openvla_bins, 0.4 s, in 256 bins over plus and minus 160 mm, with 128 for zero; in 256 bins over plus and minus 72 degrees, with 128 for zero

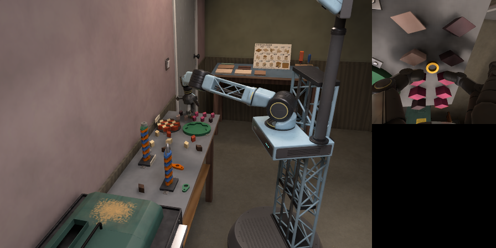R 44 -79 2456, 15 87 48, 22 -50 84, 41, tips 0 -33 158, 30 124 157, 0 31 160, -30 125 157. Base. Camera 1017, -2 -90 -43

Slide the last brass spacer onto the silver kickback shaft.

129 141 134 127 128 127 69 128 128 128 128 128 128 128 128 128 128 128 128 128 128 128
